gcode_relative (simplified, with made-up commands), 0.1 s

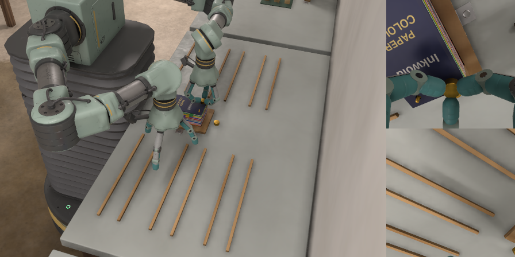R 400 -292 120, 0 1 -100, 1 100 1, 142, tips 0 -82 147, 71 41 147, -71 41 147. L 433 -21 71, 0 0 -100, -3 100 0, 14, tips 0 16 132, 13 -7 132, -13 -7 132. Base. Camera 690 -1065 968, -19 70 -69, 96 29 2

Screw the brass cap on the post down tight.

T2 G91 G1 X0.0 Y0.0 Z0.0 A-0.4 B-0.1 C-11.9 S0.0
